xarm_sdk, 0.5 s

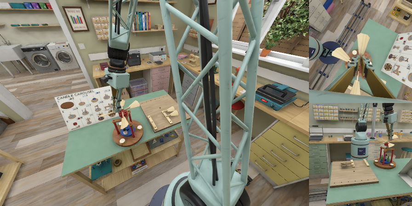R 588 193 304, -10 26 -96, 93 36 0, 5. Base. Camera 56 174 758, 69 -32 -65, -42 -91 0
arm.set_servo_cartesian([588.0, 193.2, 304.3, 179.8, -16.1, 111.2])
arm.set_gripper_position(22)
base.move(0.0, 0.0, 0.0)

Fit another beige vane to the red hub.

arm.set_servo_cartesian([588.8, 187.1, 300.0, 180.0, -15.9, 112.0])
arm.set_gripper_position(0)
base.move(0.0, -0.1, 0.0)
